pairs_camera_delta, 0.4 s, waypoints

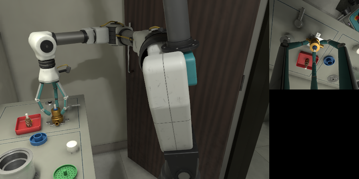R -341 91 939, 0 90 44, 18 44 -88, 48, tips 0 -30 199, 27 16 200, -26 15 199. Base. Camera 548, 0 -90 -44

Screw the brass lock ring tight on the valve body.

position x=-1 y=+1 z=-1 rotation rx=+0.1 ry=-54.4 rz=-26.8 grip=-1 thumb thumb_x=+0 thumb_y=+0 thumb_z=+0 index index_x=+0 index_y=+1 index_z=+0 middle middle_x=+0 middle_y=+0 middle_z=+0 | base forward=+0 left=+0 turn_left=+0.0
